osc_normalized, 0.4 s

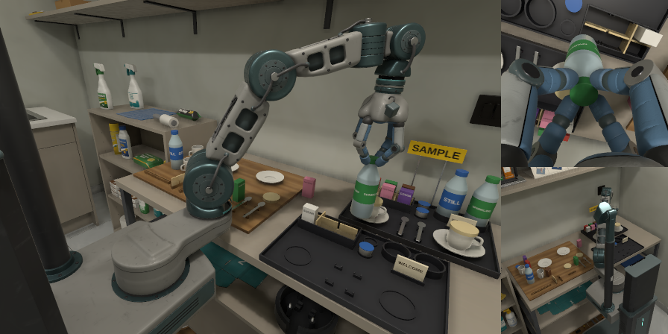R 517 -298 1100, 0 1 -100, 45 89 1, 23, tips 0 -22 157, 21 0 157, 0 20 157, -21 0 157. Base. Camera -156 -414 1319, 74 55 -39, 60 -80 3

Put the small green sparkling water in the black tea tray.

[-0.092, -0.588, -0.063, -0.004, 0.009, -0.036, 0.90, 0.000, 0.000, 0.000, 0.000, -0.006, 0.006, 0.000, 0.000, 0.000, 0.001, -0.006, 0.006, 0.000, 0.000, 0.000]
